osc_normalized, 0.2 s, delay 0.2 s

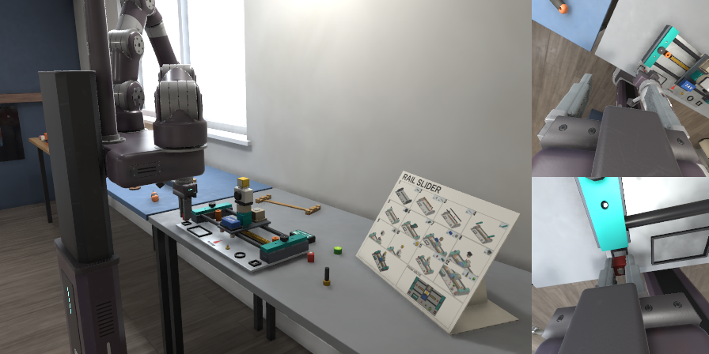R 260 214 52, 0 1 -100, 0 -100 -1, 19. L 303 352 351, 0 0 -100, 34 -94 0, 85. Base. Camera -410 -1140 567, 59 77 -24, 79 -61 -1

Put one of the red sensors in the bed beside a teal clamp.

[-0.002, -0.003, -0.024, 0.000, 0.000, 0.000, 1.00, 0.000, 0.000, 0.000, 0.000, 0.000, 0.000, -0.81, 0.000, 0.000, 0.000]
